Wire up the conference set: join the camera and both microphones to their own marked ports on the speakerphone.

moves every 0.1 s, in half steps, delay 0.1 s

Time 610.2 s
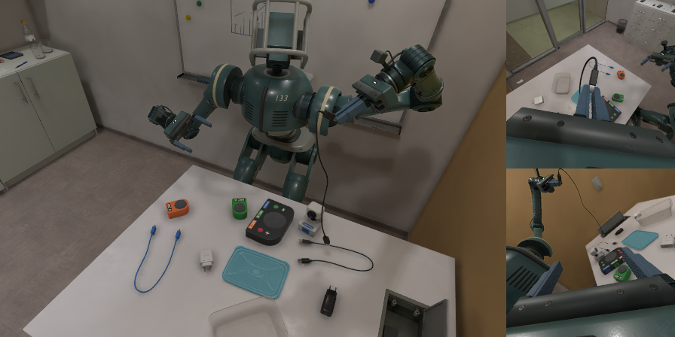C540 R458661480583508445447543426110e427705564 L552598412422557475482517597006e638609471

L497526491491496505500e509490533
L502526490493494504500e508490534
L506526489494492506500e506490533
L509522489494492503500e505488534
L512520489494492503500e505490531
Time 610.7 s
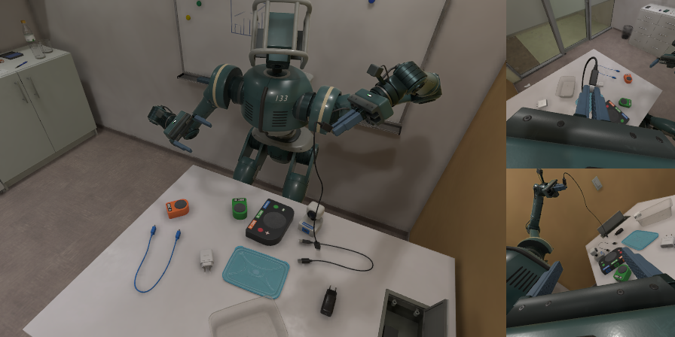C540 R458660480583508445447543426110e427706564 L552605409421552468476522595006e640607479

L510518490494492503500e502492528
L511516492496492501500e502494526
L513514493497494503500e501494521
L509510495499496501500e501494516
L507506496499496501500e501496510
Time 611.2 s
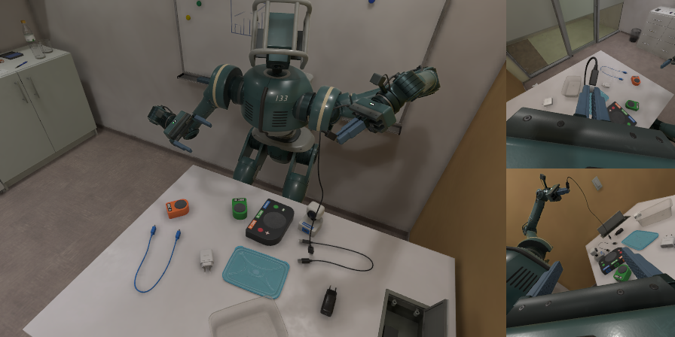C540 R458660480583508445447543426110e427706564 L556609407422549461470525592006e641605486

hold
hold
hold
hold
hold
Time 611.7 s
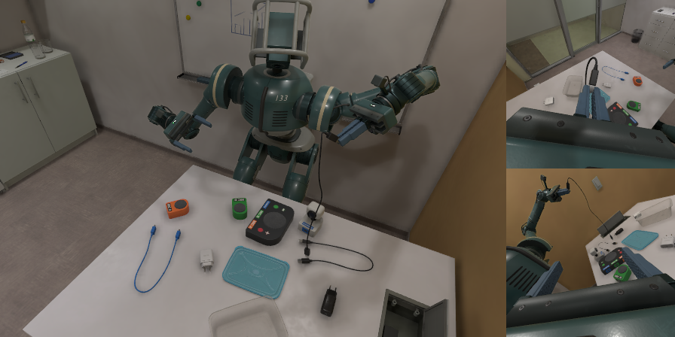C540 R458660480583508445447543427110e427705564 L556610407422548460468526591006e641604488

hold
hold
hold
hold
hold
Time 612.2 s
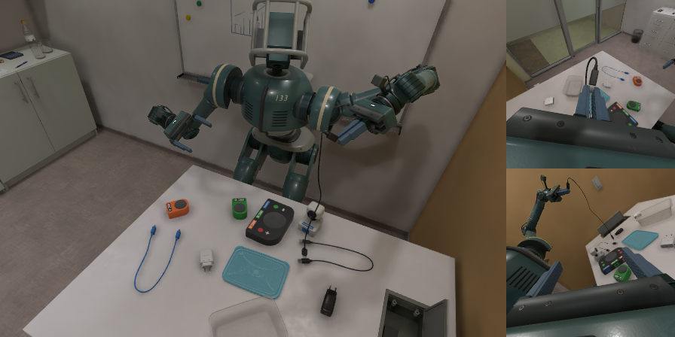C540 R458660480583508445447543427110e427705564 L556610407422548460468526591006e641604488

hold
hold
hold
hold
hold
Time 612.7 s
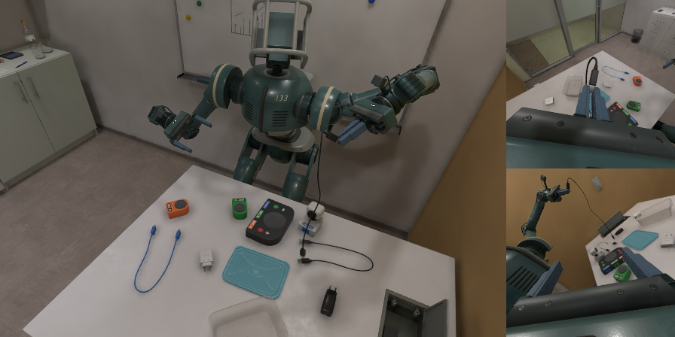C540 R458660480583508445447543426110e427705564 L556610407422548460468526591006e641604488

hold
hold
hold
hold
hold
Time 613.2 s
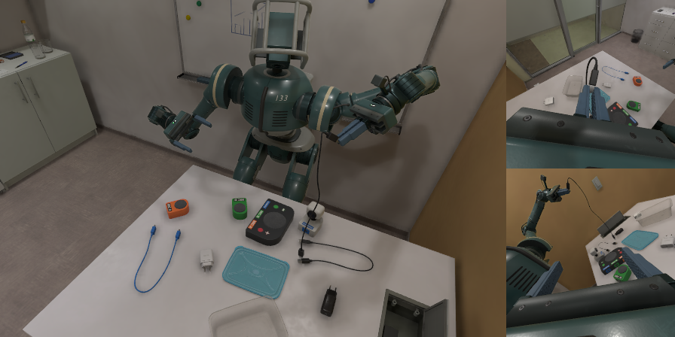C540 R458660480583508445447543427110e427705564 L556610407422548460468526591006e641604488

Le507518487
Le515540472
L500502500e516556459
Le514558456
L497500500e509558455
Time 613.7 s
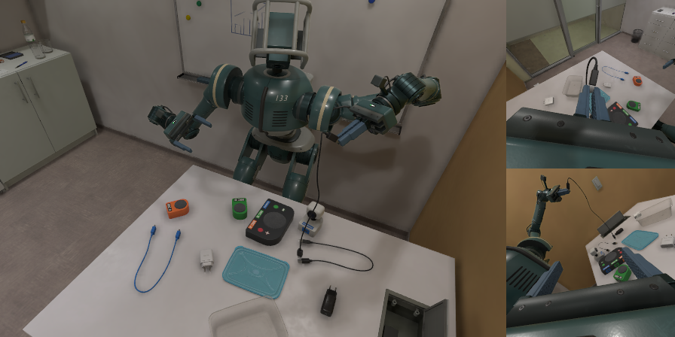C540 R458660480583508445447543427110e427705564 L556610407422548460468526591006e643611483

Le504554455
Le500556453
Le497548459
Le495540466
Le494534470
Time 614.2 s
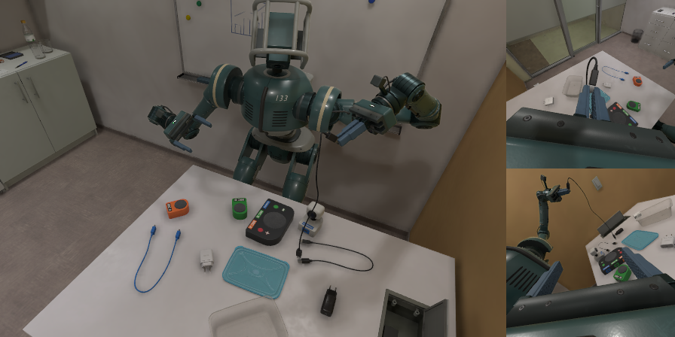C540 R458660480583508445447543427110e427705564 L556610407422548460468525591006e644626472

L500500500e493526476
L501500499e496520484
Le496516487
hold
Le496510490
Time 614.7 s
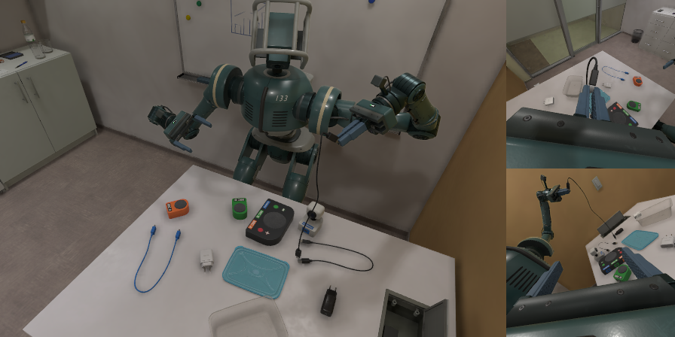C540 R458661480583508445447543427110e427706564 L556610407422548460468525591006e643632466

L501498501
Le496510490
L501496501497500500500
hold
Le497504494
